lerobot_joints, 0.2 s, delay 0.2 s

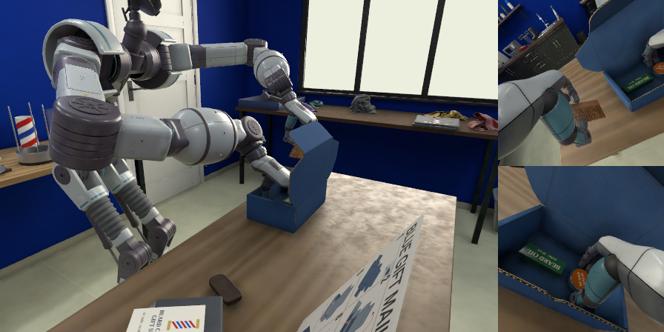R joints 96 49 -91 117 33 -80 91, 696 -171 23, 1 0 -100, 96 -28 0, 65, tips 21 15 153, 30 102 155, 5 99 155. L joints 125 50 -110 117 54 -56 66, 711 123 146, 0 0 -100, -96 27 0, 27, tips 24 -26 134, 25 -91 136, 9 -56 80. Torso joints 440. Base. Camera 853 -1024 461, -27 90 -33, 96 29 1
{"right_j1.pos": 96.3, "right_j2.pos": 49.4, "right_j3.pos": -90.6, "right_j4.pos": 116.5, "right_j5.pos": 32.7, "right_j6.pos": -80.1, "right_j7.pos": 91.3, "right_grip.pos": 55, "right_thumb_x.pos": 21.2, "right_thumb_y.pos": 15.0, "right_thumb_z.pos": 153.3, "right_index_x.pos": 29.7, "right_index_y.pos": 101.6, "right_index_z.pos": 154.9, "right_middle_x.pos": 5.3, "right_middle_y.pos": 99.4, "right_middle_z.pos": 154.6, "left_j1.pos": 125.4, "left_j2.pos": 49.7, "left_j3.pos": -109.8, "left_j4.pos": 117.4, "left_j5.pos": 54.1, "left_j6.pos": -55.6, "left_j7.pos": 66.1, "left_grip.pos": 23, "left_thumb_x.pos": 24.3, "left_thumb_y.pos": -25.6, "left_thumb_z.pos": 133.8, "left_index_x.pos": 24.9, "left_index_y.pos": -90.8, "left_index_z.pos": 135.7, "left_middle_x.pos": 8.8, "left_middle_y.pos": -55.9, "left_middle_z.pos": 79.7, "t1.pos": 440.3, "forward.pos": 0.0, "left.pos": 0.0, "turn_left.pos": 0.0}

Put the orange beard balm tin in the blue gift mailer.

{"right_j1.pos": 96.2, "right_j2.pos": 49.5, "right_j3.pos": -90.6, "right_j4.pos": 116.8, "right_j5.pos": 32.7, "right_j6.pos": -80.3, "right_j7.pos": 91.4, "right_grip.pos": 54, "right_thumb_x.pos": 21.2, "right_thumb_y.pos": 15.8, "right_thumb_z.pos": 153.3, "right_index_x.pos": 29.8, "right_index_y.pos": 100.1, "right_index_z.pos": 154.9, "right_middle_x.pos": 6.3, "right_middle_y.pos": 100.3, "right_middle_z.pos": 154.6, "left_j1.pos": 125.4, "left_j2.pos": 49.7, "left_j3.pos": -109.8, "left_j4.pos": 117.4, "left_j5.pos": 54.1, "left_j6.pos": -55.6, "left_j7.pos": 66.1, "left_grip.pos": 10, "left_thumb_x.pos": 24.5, "left_thumb_y.pos": -35.7, "left_thumb_z.pos": 130.6, "left_index_x.pos": 26.0, "left_index_y.pos": -80.4, "left_index_z.pos": 132.2, "left_middle_x.pos": 8.8, "left_middle_y.pos": -55.1, "left_middle_z.pos": 80.5, "t1.pos": 440.3, "forward.pos": 0.1, "left.pos": 0.0, "turn_left.pos": 0.0}
